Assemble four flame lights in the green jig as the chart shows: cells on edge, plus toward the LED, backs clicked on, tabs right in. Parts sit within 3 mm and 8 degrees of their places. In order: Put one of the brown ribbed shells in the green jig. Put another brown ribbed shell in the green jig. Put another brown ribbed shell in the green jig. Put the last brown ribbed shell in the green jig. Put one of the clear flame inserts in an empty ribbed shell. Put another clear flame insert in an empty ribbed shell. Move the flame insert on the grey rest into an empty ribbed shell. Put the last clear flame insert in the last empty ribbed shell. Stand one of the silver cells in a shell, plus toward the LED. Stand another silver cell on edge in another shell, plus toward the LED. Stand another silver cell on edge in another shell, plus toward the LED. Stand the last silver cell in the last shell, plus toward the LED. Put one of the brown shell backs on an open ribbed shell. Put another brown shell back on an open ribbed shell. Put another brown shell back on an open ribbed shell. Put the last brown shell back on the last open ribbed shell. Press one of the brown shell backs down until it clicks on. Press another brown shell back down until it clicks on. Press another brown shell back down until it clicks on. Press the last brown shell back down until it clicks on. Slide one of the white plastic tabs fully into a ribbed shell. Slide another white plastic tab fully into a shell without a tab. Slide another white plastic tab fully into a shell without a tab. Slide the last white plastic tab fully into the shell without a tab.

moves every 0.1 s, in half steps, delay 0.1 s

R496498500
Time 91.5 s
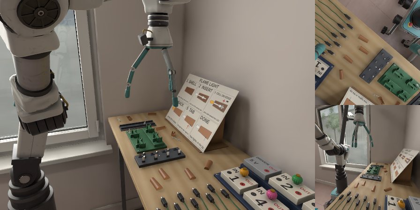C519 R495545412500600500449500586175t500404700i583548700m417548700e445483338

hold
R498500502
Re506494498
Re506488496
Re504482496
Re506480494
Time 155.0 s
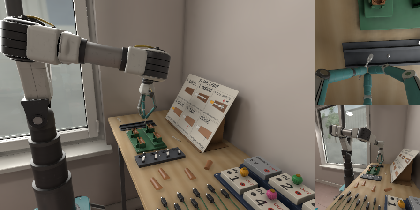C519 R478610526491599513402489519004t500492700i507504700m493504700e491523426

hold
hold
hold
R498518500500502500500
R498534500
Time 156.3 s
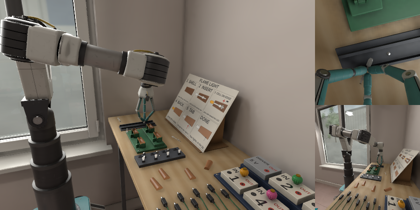C519 R477615527494599515409489540004t500492700i507504700m493504700e490527426

R493498507500524500500e498504502
R495496505
R497484506
R497472510
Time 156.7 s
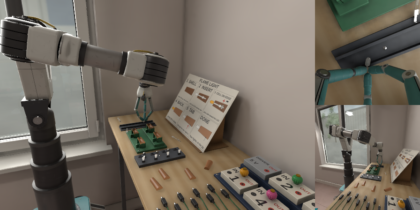C519 R477614528497599515415489552004t500492700i507504700m493504700e490528427

R498464518
R499464524
R499476520
hold
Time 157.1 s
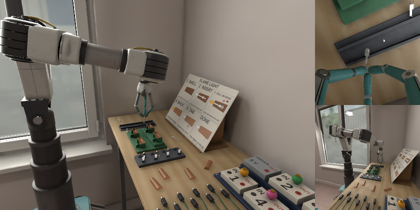C519 R477609531497599515415489552004t500492700i507504700m493504700e490525429

hold
hold
hold
R473500508498500498500
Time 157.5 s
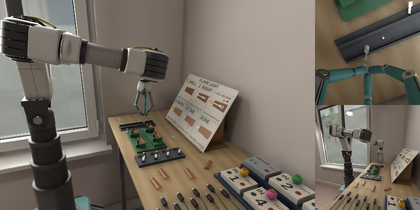C519 R477608532497599515415489552004t500492700i507504700m493504700e490525431

R441504514494502499500
R400510521488502498500
R372516527486504498500
R357518531483504496500
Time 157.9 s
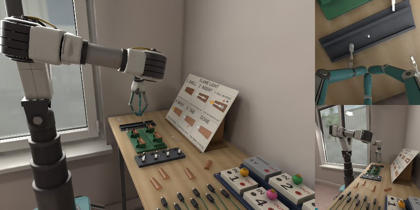C519 R466610534497599511415492553004t500492700i507504700m493504700e488525436

R359516530483504496500e454510599
R378512526485504496500
R408510520490504497500
R445506511
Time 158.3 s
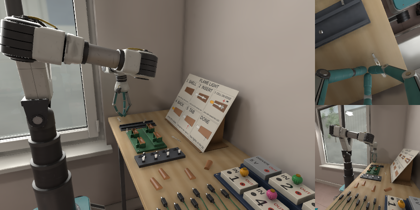C519 R443612539500600502417499555004t500492700i507504700m493504700e481528452

hold
hold
R496498501
R496498501
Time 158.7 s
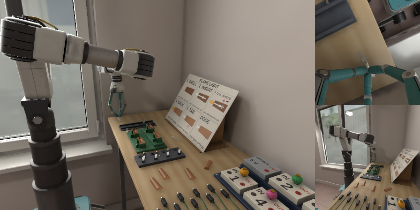C519 R439613539500600500417500556004t500492700i507504700m493504700e478528457

R496502501
R498518498
R500534498500502500500
R500530498
R500516500500500500500
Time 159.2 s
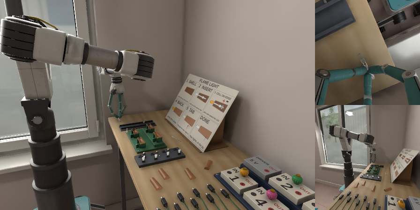C519 R438616539500600500417500556004t500492700i507504700m493504700e477530457

R500504498500488500500
R499504496498476500500m498501501
R499504496498466500500m497501501
R497504494498462498500m497501501
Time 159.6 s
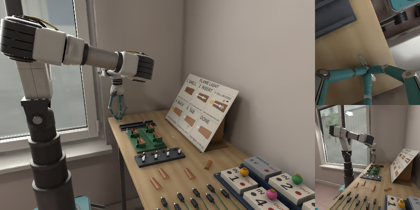C519 R439618539500600501414499552002t500492700i507504700m495504699e477531457

R497504494500460498500m496501502
R497502494500458498500
R499502496500458500500m496502502
R499504496500458500500
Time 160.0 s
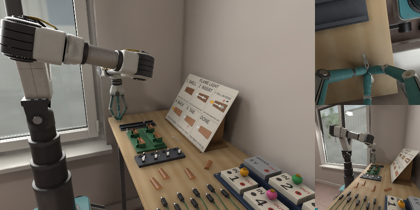C519 R439618538500600500405500530003t500492700i507504700m494503698e478529457

R499504494498460500500m497502502
R497504494498460500500m497503502
R499504494498460500500
R499504494500464500500m497503503
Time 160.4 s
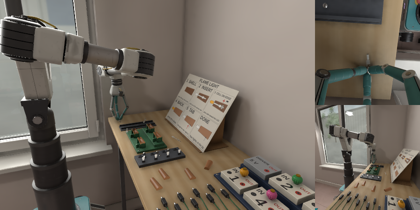C519 R439618538500600500400500507004t500492700i507504700m493503699e478527457

R499504496500474500500
R498502498
R494490503e499486508
R491476507
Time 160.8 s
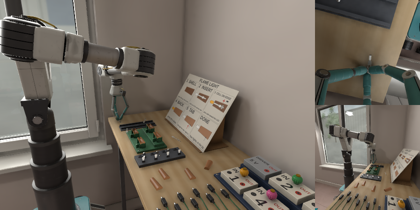C519 R439617537500600501401500490004t500492700i507505700m493503699e479526456

R486468516
R484466520m502499499
R486476516m503498498
hold
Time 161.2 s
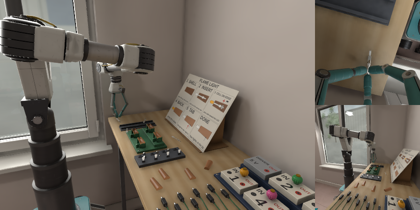C519 R437613539500600500401500489006t500492700i507504700m490506701e478523459

hold
hold
hold
R501500496509504505500t500498500i502501500m498501500
R504502487520506512500
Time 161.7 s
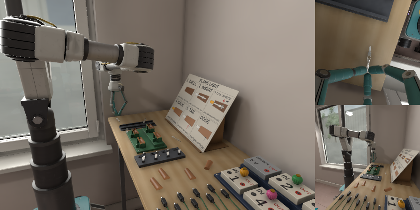C519 R436612540500600500401500489004t500492700i507504700m493504700e478522460

R511506478535510522500
R513506472542512527500
R511504472540512527500
R507504477533508522500
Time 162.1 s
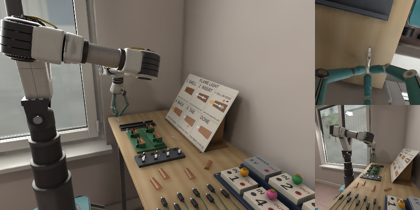C519 R437613538490598517401491494008t500490700i509505700m491505700e484528444

R502502488520504514500
hold
hold
hold
